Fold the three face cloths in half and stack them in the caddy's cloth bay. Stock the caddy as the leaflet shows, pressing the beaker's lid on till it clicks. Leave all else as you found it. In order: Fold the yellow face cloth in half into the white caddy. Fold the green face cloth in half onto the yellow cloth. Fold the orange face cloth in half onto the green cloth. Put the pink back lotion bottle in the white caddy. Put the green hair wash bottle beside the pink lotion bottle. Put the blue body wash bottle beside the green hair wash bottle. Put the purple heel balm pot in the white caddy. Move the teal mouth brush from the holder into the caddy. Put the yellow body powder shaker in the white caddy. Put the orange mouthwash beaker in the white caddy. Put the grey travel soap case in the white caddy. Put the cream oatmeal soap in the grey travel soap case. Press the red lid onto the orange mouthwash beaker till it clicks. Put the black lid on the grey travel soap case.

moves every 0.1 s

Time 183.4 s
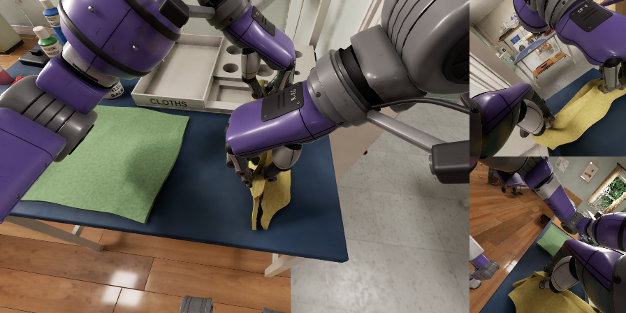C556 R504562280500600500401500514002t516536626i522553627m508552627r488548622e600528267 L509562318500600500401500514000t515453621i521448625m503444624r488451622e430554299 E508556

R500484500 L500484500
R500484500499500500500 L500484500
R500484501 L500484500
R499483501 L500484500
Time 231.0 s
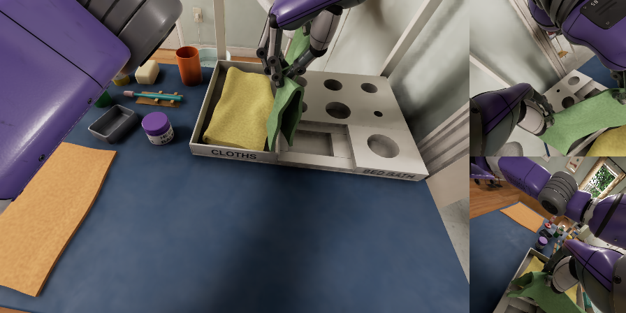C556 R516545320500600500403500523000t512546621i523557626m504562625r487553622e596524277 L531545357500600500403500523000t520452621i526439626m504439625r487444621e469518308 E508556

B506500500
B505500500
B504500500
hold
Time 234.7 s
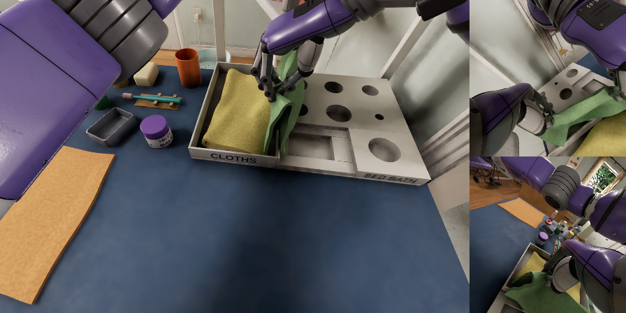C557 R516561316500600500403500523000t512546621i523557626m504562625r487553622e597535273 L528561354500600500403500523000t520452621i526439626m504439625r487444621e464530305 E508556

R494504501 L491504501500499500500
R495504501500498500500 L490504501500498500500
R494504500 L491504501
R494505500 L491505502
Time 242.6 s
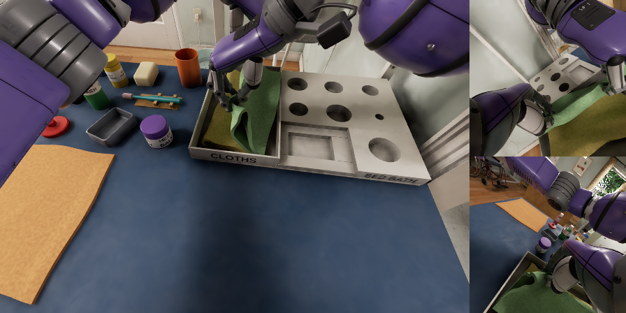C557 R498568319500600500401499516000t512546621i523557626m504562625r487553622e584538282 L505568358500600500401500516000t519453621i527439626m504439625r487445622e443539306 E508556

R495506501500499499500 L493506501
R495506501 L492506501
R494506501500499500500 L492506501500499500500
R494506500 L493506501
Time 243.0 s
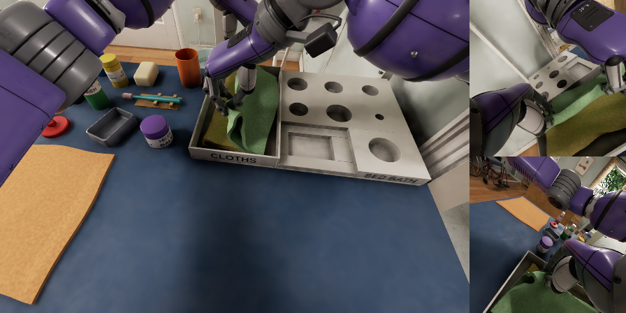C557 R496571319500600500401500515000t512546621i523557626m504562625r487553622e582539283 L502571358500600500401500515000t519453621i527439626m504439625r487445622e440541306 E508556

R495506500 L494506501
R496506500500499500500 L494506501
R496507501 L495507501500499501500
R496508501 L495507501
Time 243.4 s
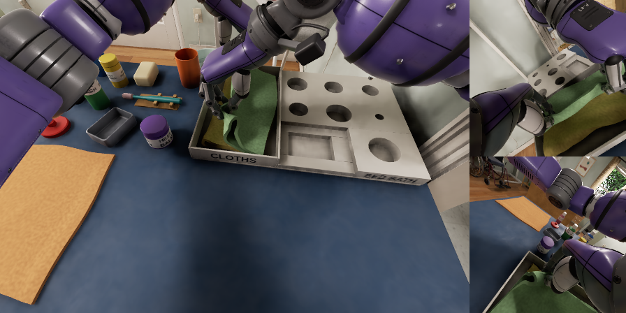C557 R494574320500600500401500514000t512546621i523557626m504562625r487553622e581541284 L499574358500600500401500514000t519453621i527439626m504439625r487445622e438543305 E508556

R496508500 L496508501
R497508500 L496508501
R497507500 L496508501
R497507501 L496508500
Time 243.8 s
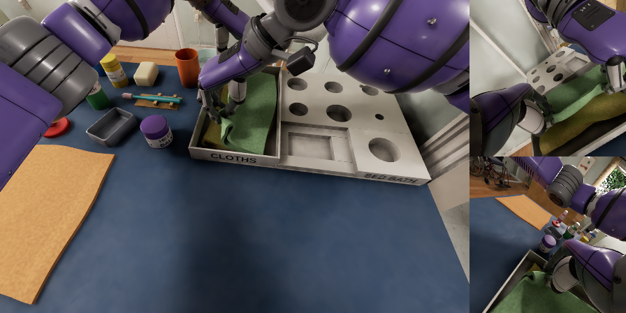C557 R492577320500600500401500514000t512546621i523557626m504562625r487553622e580543284 L497577359499600500401499514000t519453621i527439626m504439625r487445622e437544305 E508556

R497508501 L496508500
R497508501 L497507500
L498505500
hold
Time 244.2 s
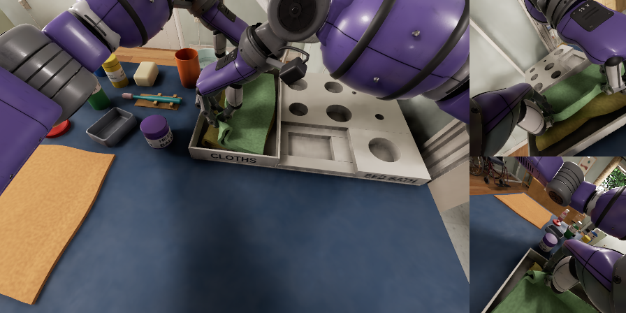C557 R491580320500600500401500514000t512546621i523557626m504562625r487553622e579544284 L496580359499600500401499514000t519453621i527439626m504439625r487445622e436546305 E508556

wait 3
Ri497479490 Lt500477488
Rt506514493i498487494m500494497r500504500 Lt499488494i494515494m500504498r500496500
Rt504493501i498503499m500503499r500511500 Lt497509501i494500498m500495500r500488501
Rt503478503i499514500m500509500r501515500 Lt496524503i496491499m500490500r500484500
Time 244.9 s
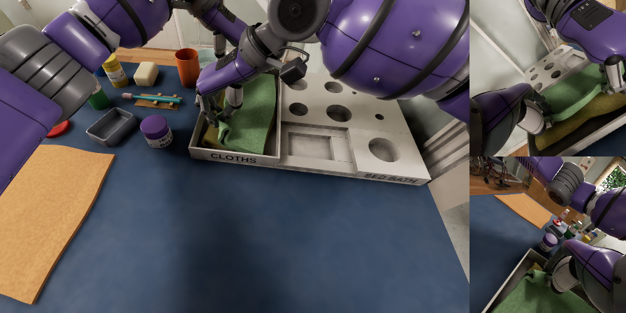C557 R491580320500600500401500514001t512545621i522558626m504563625r487558622e579544284 L496580359499600500401499514001t517454621i523438626m504438625r487441622e436546304 E508556

Rt504475503i499515499m500510500r501510499 Lt498526503i498489499m500490500
Rt502480502i500513500r500510500 Lt499520503m500493501r500493499
Rt500492501i500505500m500502500r500506500 Lt500508501
Rt500499500i500501500 Lt500501500i500499500
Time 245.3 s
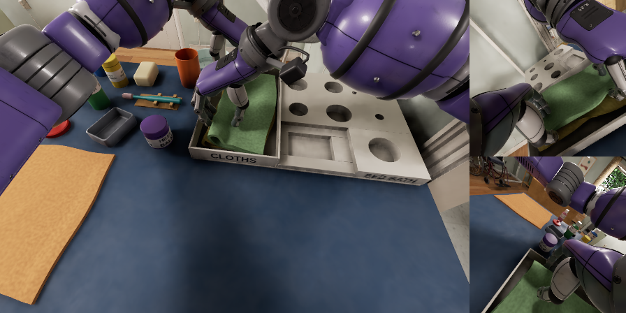C557 R491580320500600500401500514038t515520624i521573625m504573625r488571622e579544284 L496580359499600500401499514037t515480625i521428625m504428625r487428621e436546305 E508556

Ri500499500r500501500
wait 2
R499500500
L499500501500500499500
R498500500
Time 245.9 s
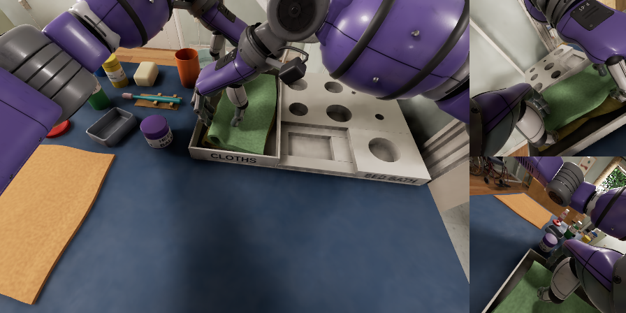C557 R491580320500600500401500514036t515521624i521572625m504572625r488573622e579544284 L496580359500600500401500514036t515479624i521427625m504428626r487428621e436546305 E508556

R498500500 L498500501
R497500500
L498499500
R498500500 L498499500
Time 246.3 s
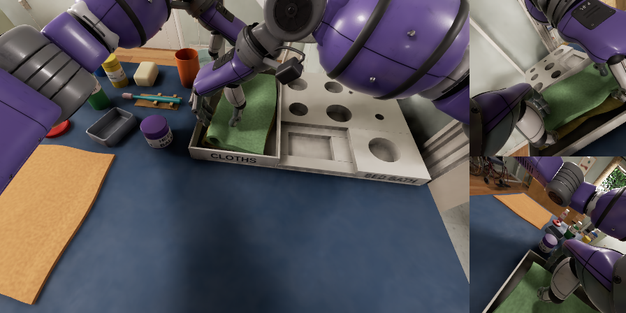C557 R490580320500600500401500514036t515521624i521572625m504572625r488573622e578544285 L495580359500600500401500514036t515479624i521427625m504428626r487428621e436546304 E508556

R497500500 L498499501
R496499500 L498499501501500499500
R496498501 L497498500
R497497501 L496497500500500500500
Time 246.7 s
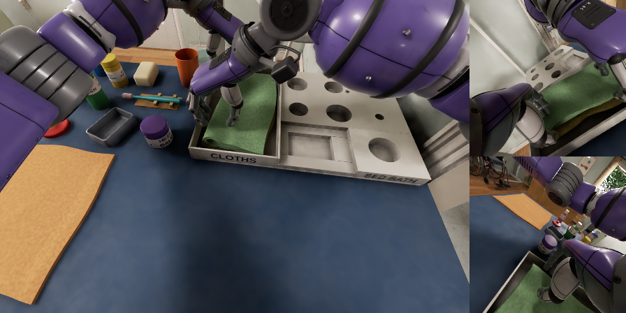C557 R489579320500600500401500514036t515521624i521572625m504572625r488573622e577544285 L494579359501600501401501514036t515479624i521427625m504428626r487428621e435546304 E508556

R496497501 L495496501
R496496500 L495496501
R495495500 L495496501
R495494501 L496495501
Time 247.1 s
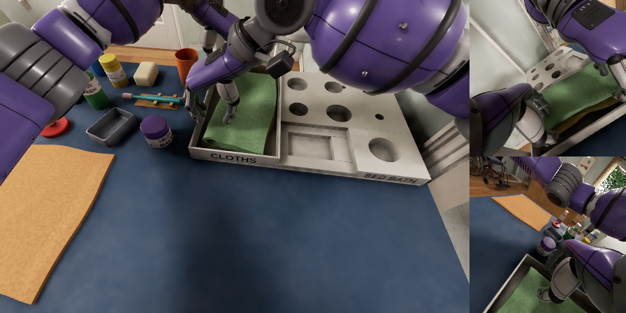C557 R487578320500600500401500514036t515521624i521572625m504572625r488573622e575543286 L493577359501600500401501514036t515479624i521427625m504428626r487428621e434545304 E508556

R495494501 L496494501
R496493501 L495493500
R496492500 L495492500
R495490500 L496490500
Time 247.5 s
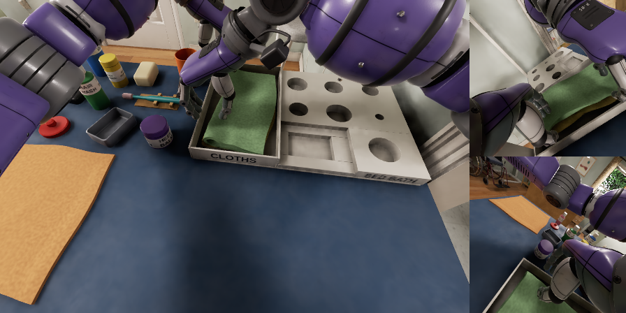C557 R485575321500600500401500514036t515521624i521572625m504572625r488573622e574541287 L491575360501600500401501513036t515479624i521427625m504428626r487428621e433544304 E508556

R495489501 L496488501
R496486501e496489503 L496485501
R497482501e497486503 L497483501e499487501
R498479500 L498480500
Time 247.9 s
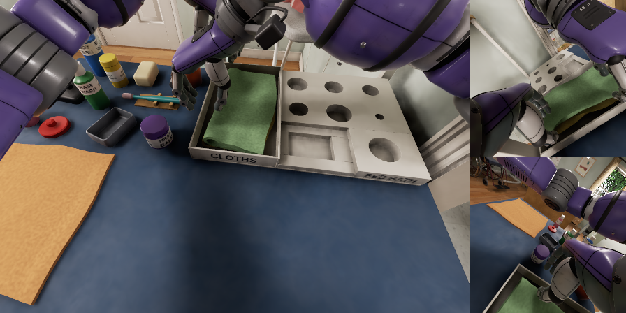C557 R484569321500600500401500514036t515521624i521572625m504572625r488573622e572537288 L489569360501600500401501514036t515479624i521427625m504428626r487428621e433540305 E508556

R498480500 L497480500
R498487500 L499487500
L500495500
hold
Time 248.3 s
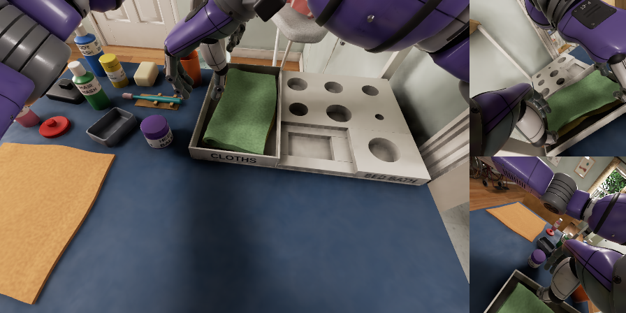C557 R483563321500600500401500514036t515521624i521572625m504572625r488573622e571534289 L489563360501600500401501514036t515479624i521427625m504428626r487428621e433537305 E508556

hold
R499500487t500494500i500506500m500507500r500507500 L498500487t500506500i500494500m500494499r500493500
R497500473t500488500i500512500m500512500r500512500 L496500473t500512500i500489500m500488499r500488500
R496500465t500484500i500516500m500516500r500514500 L495500465500501500500t500516500i500485500m500484500r500485501
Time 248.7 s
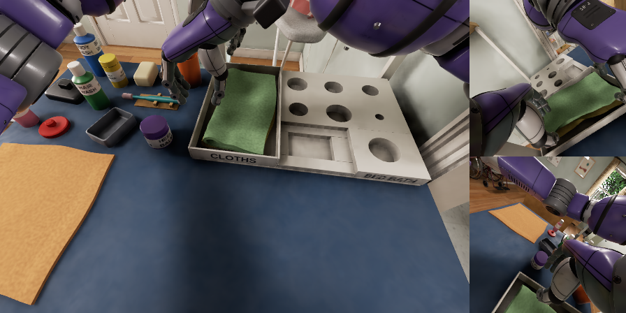C557 R482563316500600500401500514047t515516624i521578625m504578625r488579622e572535288 L488563355500600501401500514047t515484624i521422625m504422625r487421621e428540303 E508556

R496501465500501500500r500511500 L496500465r500489500
R496501466e508496497 L496501467499501500500
R496500466 L496501467
R495499465 L496500465e476506488
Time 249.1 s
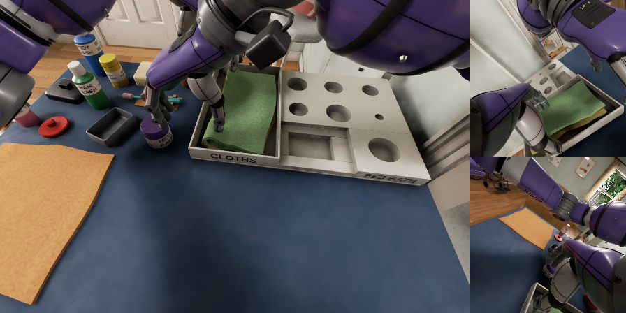C557 R480563301500600500401500515070t515504624i521589625m504589625r488590622e575533287 L486563341500600501401500515069t515495624i521412625m504411625r487411621e417545299 E508556

R496500466 L496500465499501500500e478504488
R496500466500501500500 L496501466
R497500468 L496500469
R498501479 L498501480
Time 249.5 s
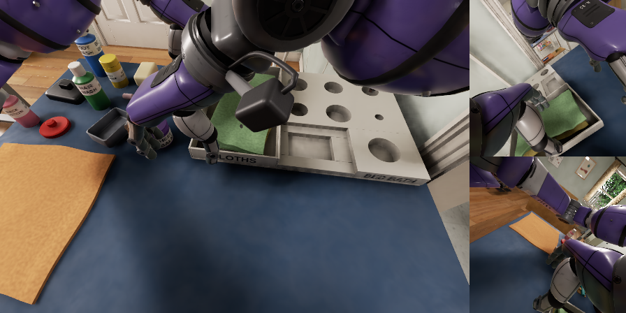C557 R479564287500600501401500516070t515504624i521589625m504589625r488590622e575532287 L485563327500600500401500515070t515496624i521411625m504411625r487410621e409547294 E508556

R499500493 L499500493
hold
hold
hold
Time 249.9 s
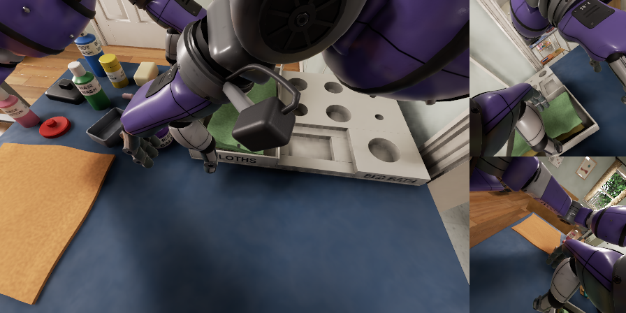C557 R479564285500600501401500516070t515504624i521589625m504589625r488590622e575532287 L484563325500600500401500515070t515496624i521411625m504411625r487410621e408547293 E508556

B499502500
B497506500
B495510500
B493515500
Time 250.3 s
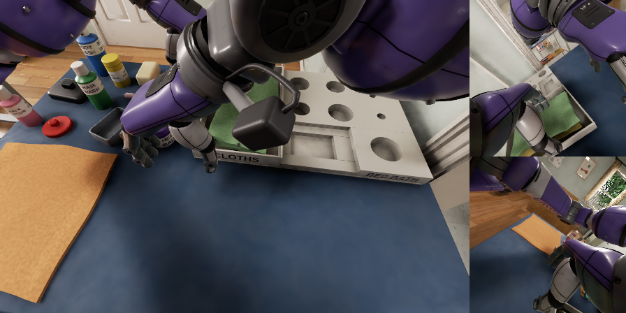C556 R481558287500600500401500515070t515504624i521589625m504589625r488590622e577527290 L486558327500600500401500515070t515496624i521411625m504411625r487410621e410542295 E508556

B492519500
B490523500
B489526500
B487529500
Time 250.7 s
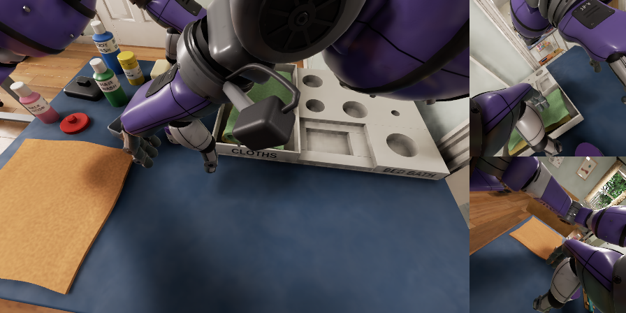C556 R482556289500600500401500515070t515504624i521589625m504589625r488590622e578525291 L487556328500600500401500515070t515496624i521411625m504411625r487410621e411540296 E508556

B486532500
B484534500
L500500500 B483536500
B483538499
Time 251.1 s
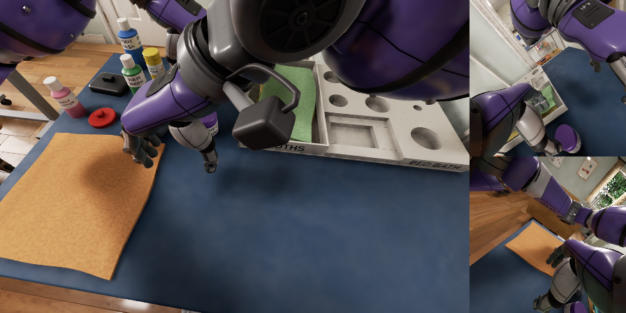C556 R478559288500600500401500516070t515504624i521589625m504589625r488590622e575527289 L484559327500600500401500516070t515496624i521411625m504411625r487410621e407542296 E508556

B483539499
B482540500
B482541500
B482540500
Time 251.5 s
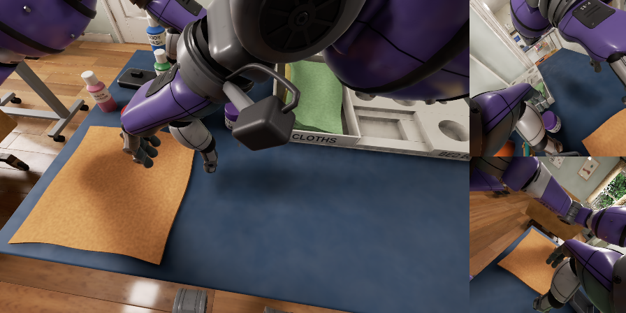C556 R480557285500600500401500516070t515504624i521589625m504589625r488590622e577526287 L486557324500600500401500516070t515496624i521411625m504411625r487410621e409541293 E508556

B483539500
B483537500
B484535500
B485534500
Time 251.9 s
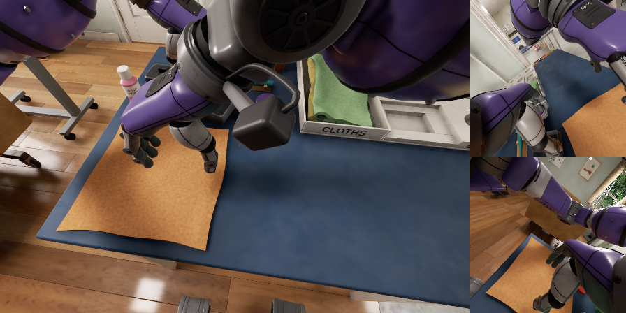C556 R478558286500600500401500516070t515504624i521589625m504589625r488590622e575527288 L484558326500600500401500516070t515496624i521411625m504411625r487410621e408541294 E508556

B486532500
B488527500
B489524500
B490521500
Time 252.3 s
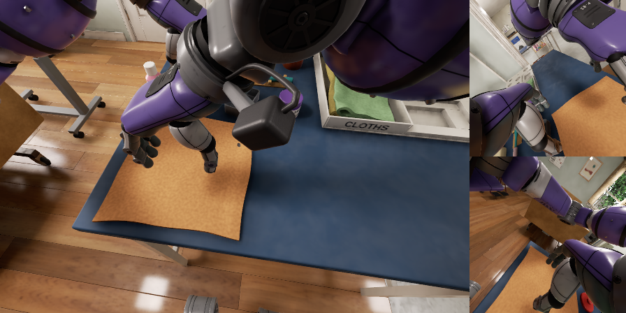C557 R482562287500600500401500516070t515504624i521589625m504589625r488590622e579531289 L488562327500600500401500516070t515496624i521411625m504411625r487410621e412546295 E508556

B492517500
B494513500
B497508500
hold
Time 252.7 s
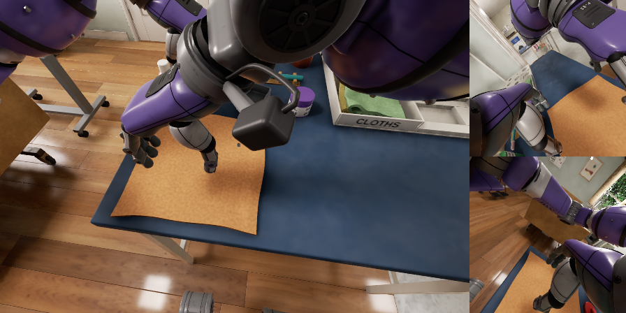C556 R480556285500600500401500516070t515504624i521589625m504589625r488590622e576524287 L486555325500600500401500515070t515496624i521411625m504411625r487410621e409539293 E508556

hold
hold
hold
hold
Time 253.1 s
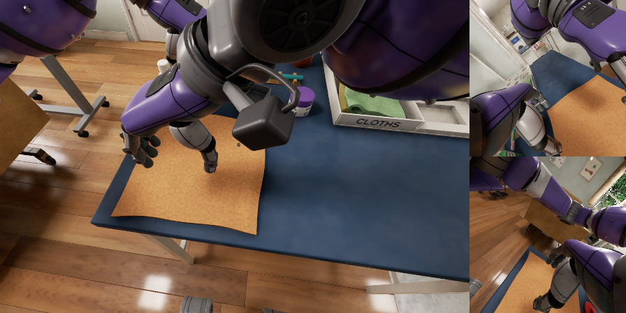C556 R480556285500600500401500515070t515504624i521589625m504589625r488590622e576524287 L486555325500600500401500515070t515496624i521411625m504411625r487410621e409539293 E508556

R499509500 L499509500
R499519499 L499519499
R499524499 L499524499
R499523499 L499524500
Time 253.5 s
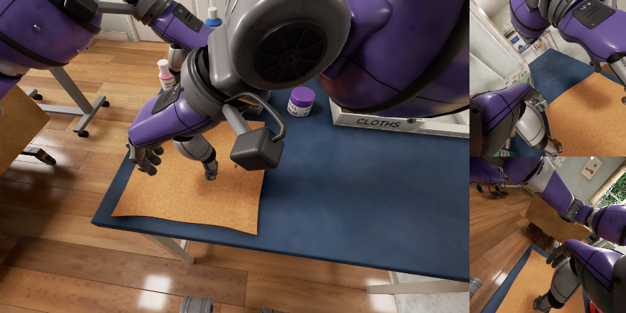C556 R480562285500600500401500516070t515504624i521589625m504589625r488590622e577528287 L485562324500600500401500515070t515496624i521411625m504411625r487410621e408542291 E508556

R499522499 L499523500
R499523499 L499523499
R499523500 L499523499
R499523500 L499523499
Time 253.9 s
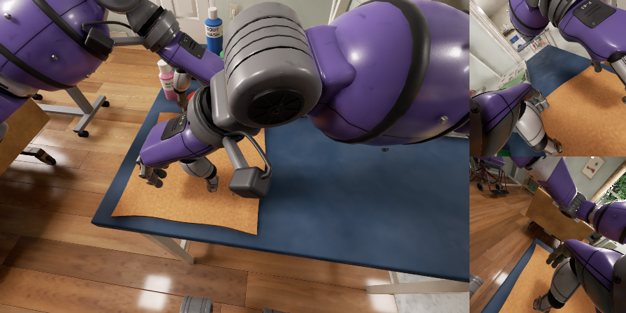C556 R479571285500600500401500515070t515504624i521589625m504589625r488590622e577535286 L485571324500600500401500515070t515496624i521411625m504411625r487410621e407547289 E508556

R499523499 L500523500
R499522499499500500500 L500522499
R500514500 L500514499
R500506500
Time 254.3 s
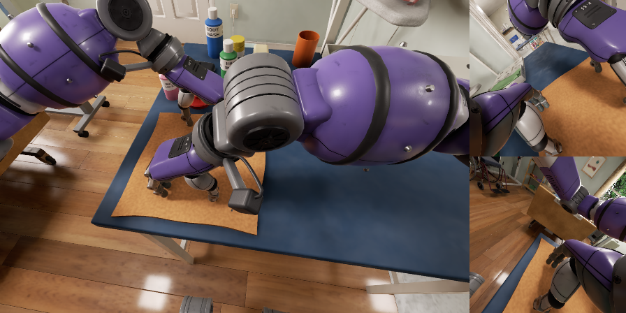C556 R479580285500600499401500516070t515504624i521589625m504589625r488590622e577540285 L485580324500600500401500515070t515496624i521411625m504411625r487410621e406550287 E508556

hold
L500500500
hold
R500501500 L500502500
